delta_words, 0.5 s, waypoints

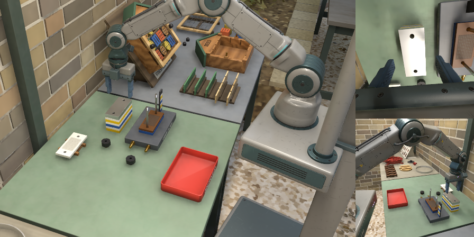R -182 803 1235, 0 100 0, 95 0 -31, 75. Base. Camera 944, 3 60 80, 100 -5 0

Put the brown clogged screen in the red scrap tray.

R right 81 up 45 near 27 tipaway 0
